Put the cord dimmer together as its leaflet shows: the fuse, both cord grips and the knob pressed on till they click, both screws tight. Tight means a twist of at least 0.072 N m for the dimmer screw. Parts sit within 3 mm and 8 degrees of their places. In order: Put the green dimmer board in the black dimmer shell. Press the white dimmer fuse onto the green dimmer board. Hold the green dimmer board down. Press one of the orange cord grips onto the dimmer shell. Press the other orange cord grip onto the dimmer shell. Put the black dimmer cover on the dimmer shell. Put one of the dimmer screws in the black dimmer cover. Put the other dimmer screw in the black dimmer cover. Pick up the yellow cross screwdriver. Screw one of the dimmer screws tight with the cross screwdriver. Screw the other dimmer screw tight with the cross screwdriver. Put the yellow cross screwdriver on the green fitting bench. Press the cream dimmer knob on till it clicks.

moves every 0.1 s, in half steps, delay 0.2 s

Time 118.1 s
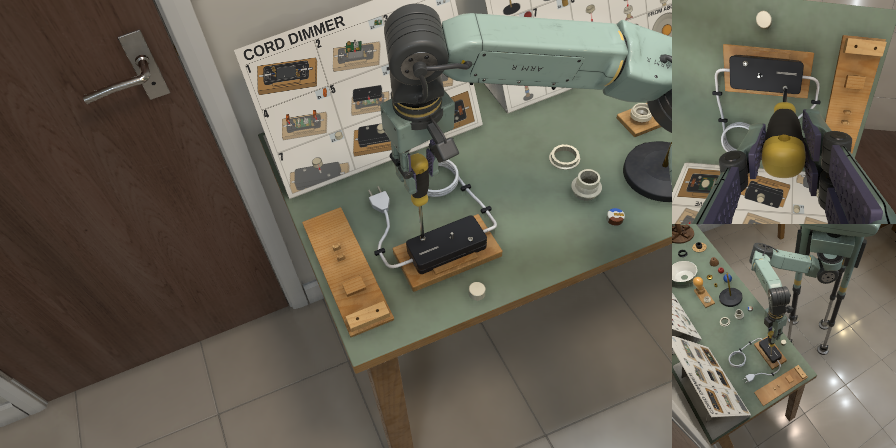C554 R503683402499600508405501469031e590649396

R496506501500598500500
R494506502500608500500e484480491
R494506502500610500500
R497506502500610500500
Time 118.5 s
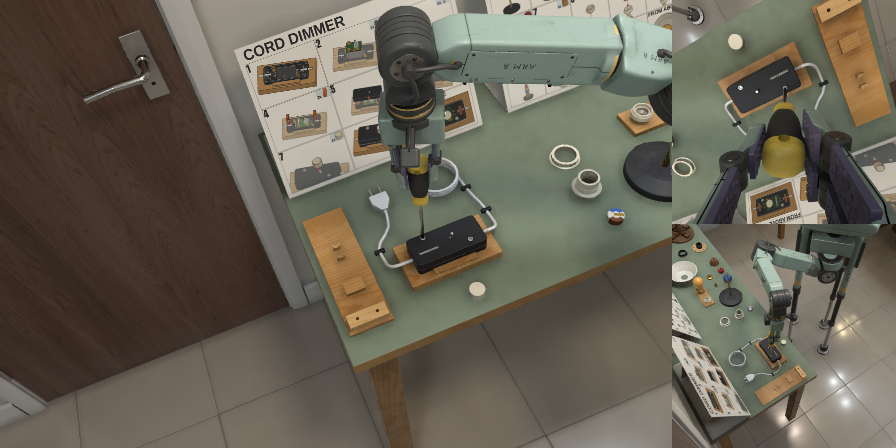C554 R502683402503600507405501530031e587644394

R498506504500608500500
R498506504500610500500e492496498
R498506504500608500500
R499506506500612500500e499496498
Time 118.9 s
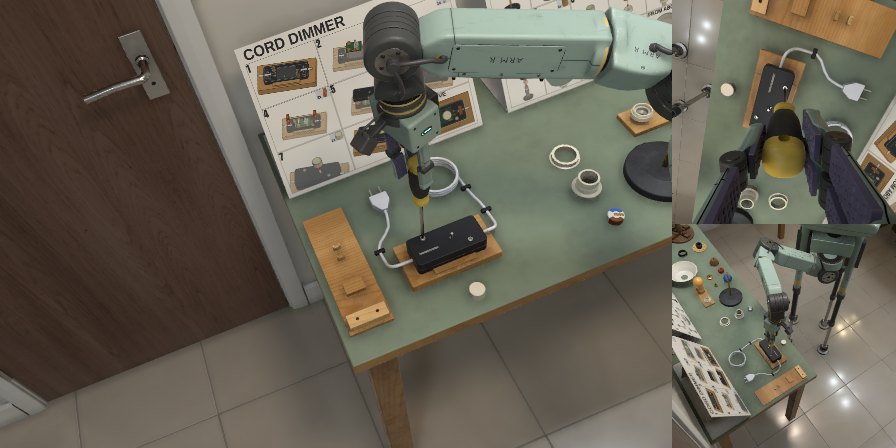C554 R501683403507600502455501589031e585640392

R501506504500610500500e501508504
R501506504500610500500
R501506504500612500500e508510504
R502506503500610500500e512508504
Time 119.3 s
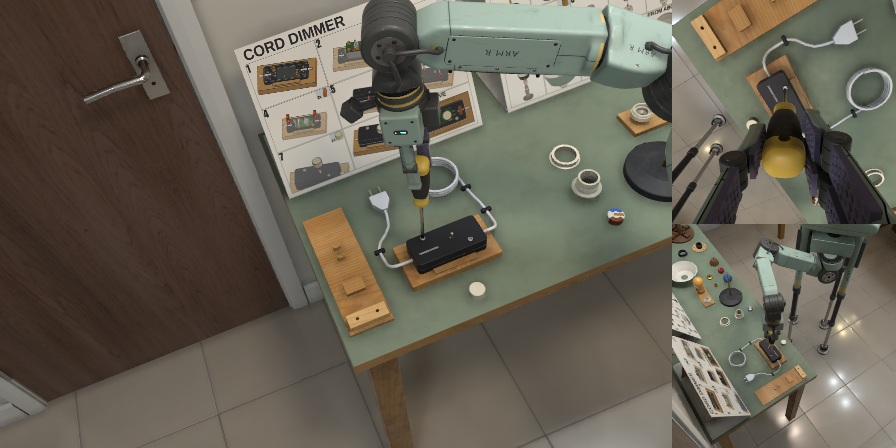C554 R501683404506600496544501590031e585639392

R503506505500608500500e515514507
R502506503500608500500e518506502
R504506502502608499500e519510504
R504506502502610499500e521508502
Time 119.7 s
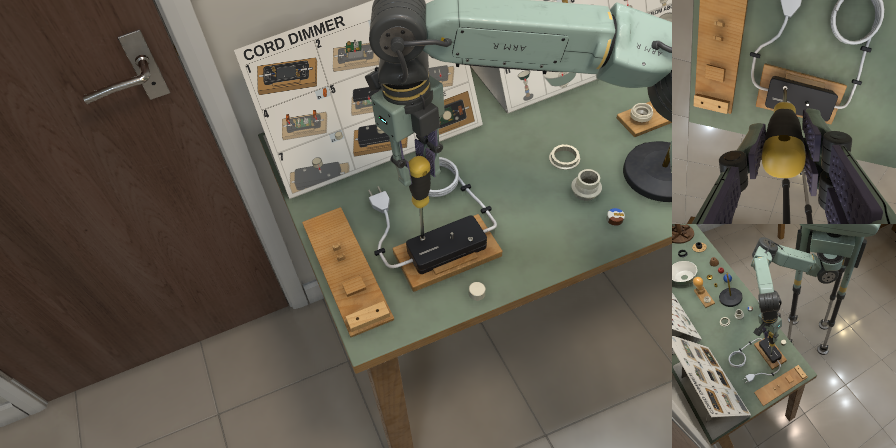C554 R502683405502600493592501540031e588641393

R504506502500610500500e522510504
R504506499500610500500e521514505
R504506499500610500500e520506501
R503506498500610500500e518500497
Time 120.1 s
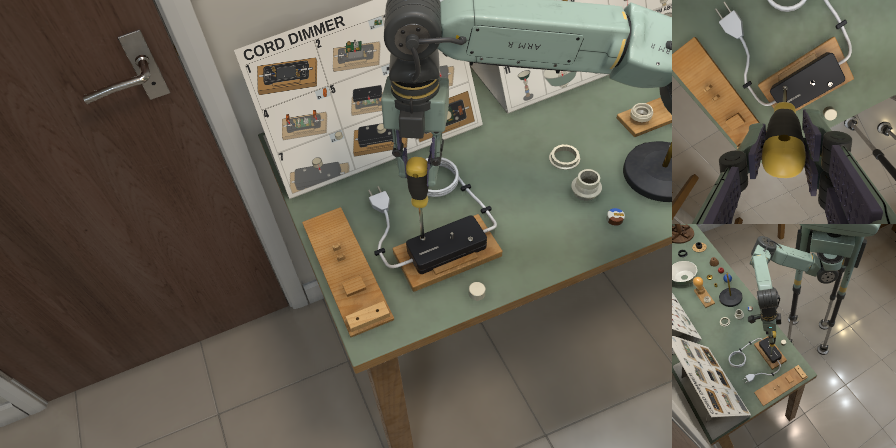C554 R503683404495600494587501451031e592643394

R502506499499604498500e511508502
R502506499499590498500e508504502
R502506499500572500500e506504501
R502506499500542500500
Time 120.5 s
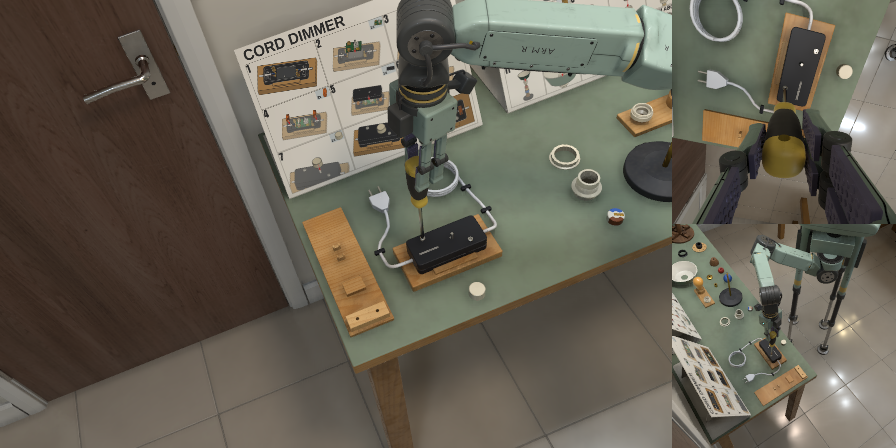C554 R503683404493600498535501406031e595643394

R500506500
hold
hold
R500498500
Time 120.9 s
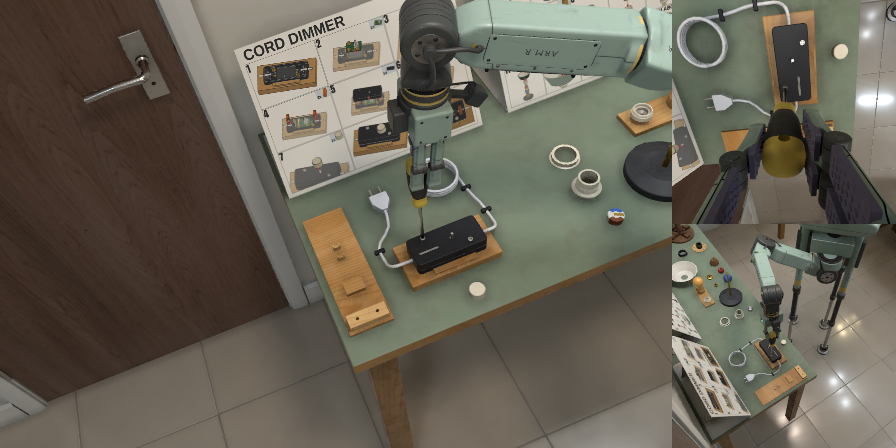C554 R503683404492600499524501403031e595643393

R500492500499496498500
R498490501500472500500
R499494503500442500500
R498500504500414500500e481534518
R497500502500394500500
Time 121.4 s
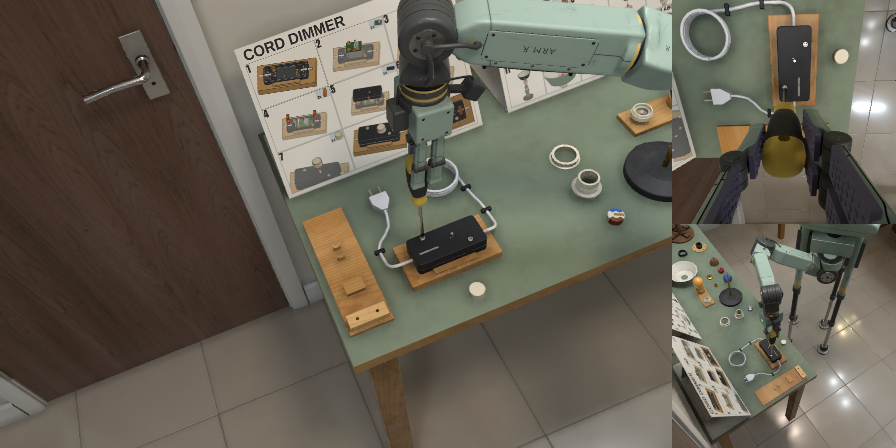C554 R503681404493600498544501410031e594645394

R497500502500388500500
R497500502501384502500e477510506
R494500502501384502500
R496500501502384499500e481490496
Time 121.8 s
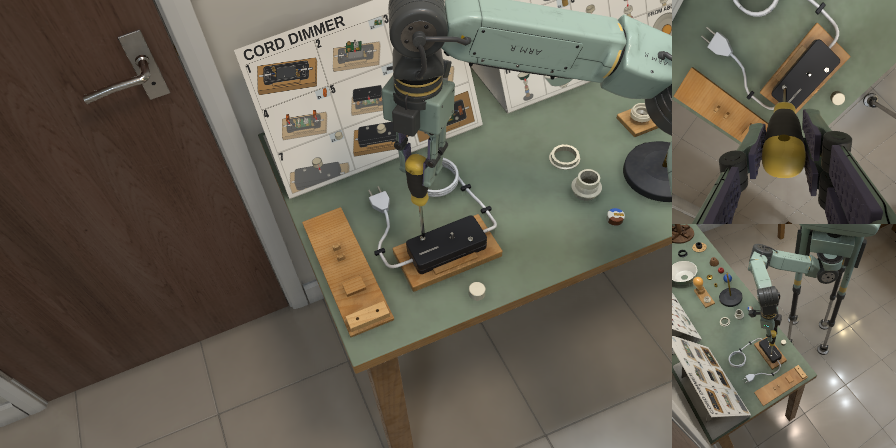C554 R503682405497600493596501471031e589651397

R494500499500386500500
R496498498500384500500e484484494
R496500498500384500500e488488496
R498500497500386500500e489488495
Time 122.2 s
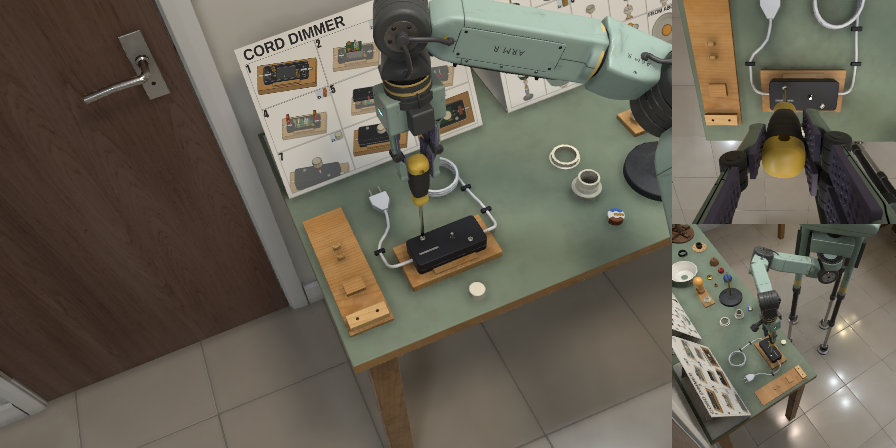C554 R502682405503600493584501554031e585650397

R497500495500386500500e493494497
R499500496500384500500
R499498496500382500500e501492497
R499500496498384501500
